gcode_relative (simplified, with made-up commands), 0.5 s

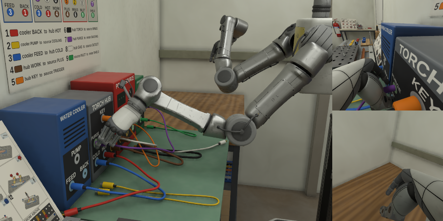R 505 -441 293, 37 21 -91, 43 -90 -3, 18, tips 15 27 134, 16 75 136, 7 47 80, -11 43 71. L 758 509 129, 59 -1 -81, 1 -100 2, 20, tips 14 -26 134, 16 -77 135, 7 -47 79, -11 -44 71. Base. Camera 330 1410 507, 22 -94 -27, -97 -23 0

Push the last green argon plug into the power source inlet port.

T2 G91 G1 X-39.8 Y-30.8 Z83.5 A0.1 B-0.5 C-0.5 S6.2
T2 M100 (thumb) 0.9 -9.8 -2.7
T2 M100 (index) 1.4 12.6 -2.0
T2 M100 (middle) 0.4 0.2 -1.0
T2 M100 (ring) 0.0 0.0 -0.1
